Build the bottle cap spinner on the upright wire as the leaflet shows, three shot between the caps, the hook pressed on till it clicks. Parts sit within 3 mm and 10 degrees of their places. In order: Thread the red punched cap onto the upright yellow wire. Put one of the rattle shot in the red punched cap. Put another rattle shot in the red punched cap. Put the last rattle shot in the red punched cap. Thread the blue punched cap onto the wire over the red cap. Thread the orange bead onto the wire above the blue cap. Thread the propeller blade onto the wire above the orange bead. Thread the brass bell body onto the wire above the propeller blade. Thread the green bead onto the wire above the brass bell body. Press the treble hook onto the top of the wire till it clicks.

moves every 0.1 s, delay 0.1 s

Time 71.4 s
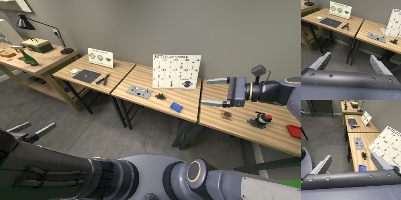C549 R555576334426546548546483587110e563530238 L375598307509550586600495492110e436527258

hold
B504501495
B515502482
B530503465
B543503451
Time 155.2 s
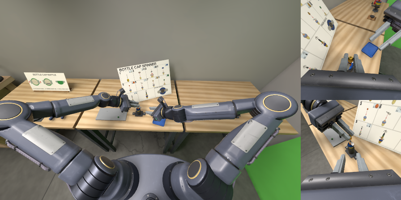C549 R491636349434557548558500581031e598567304 L474639363578556527533500406015e381567296

L500507499
hold
L501500499
hold
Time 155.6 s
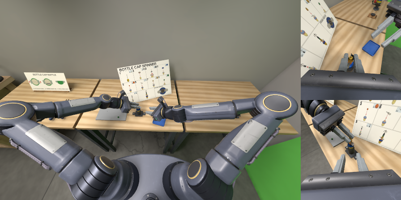C549 R491636349434557548558500581031e598567304 L474641363578556527533500406015e381570298

L500499499500500500510
L500499499500500500509
hold
hold
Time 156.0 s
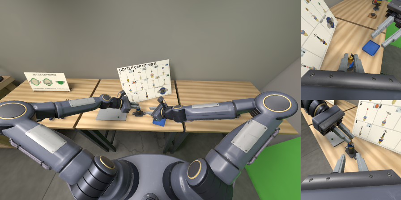C549 R491636349434557548558500581031e598567304 L474642363578556527533500406015e381570298

hold
hold
L498499498e498502499
L487499495e492502489
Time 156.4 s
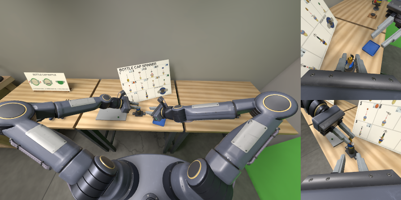C549 R491636349434557548558500581031e598567304 L474642363578556527533500406024e381570298

L474499491500499501500e488501478
L461504488500498501500e484502470
L452510486500498500500e482506466
L450515487500498500500e483510468
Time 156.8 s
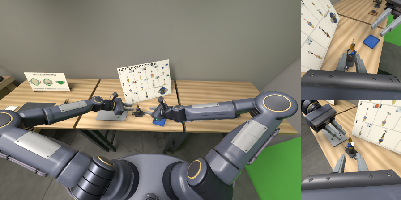C549 R491636349434557548558500581031e598568304 L460643359577557529535500406024e376571290

L451518488499497501500e486512471
L456521490499497501500e488513477
L464523492500497501500
L477521495500498501500
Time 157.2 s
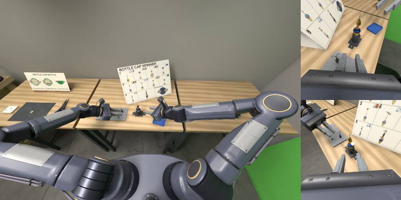C549 R491635349434557548558500581031e598567304 L440651355575558532539500408024e369575277

L489517497500498501500
L497510498
L500503499
hold
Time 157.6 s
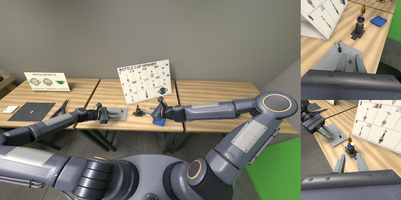C549 R491636349434557548558500581031e598567304 L435658354574558534541500409024e367580274

hold
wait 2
L501504499
L501509499
L501511499
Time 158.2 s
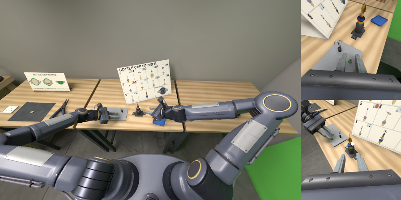C549 R491636349434557548558500581031e598567304 L435659354574558534541500409024e366580275

L501509499
L500505499
hold
hold
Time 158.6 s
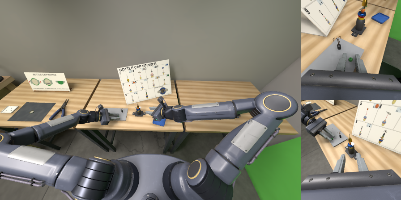C549 R491636349434557548558500581031e598567304 L435663354574558534541500409024e366583276

hold
L501499499500500500486
hold
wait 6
L500499499500500500496
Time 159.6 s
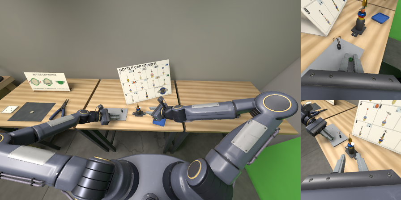C549 R491636349434557548558500581031e598567304 L435663354574558534541500409012e366583276

hold
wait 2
L502489500
L504476500500501500500
L509466501e509477497
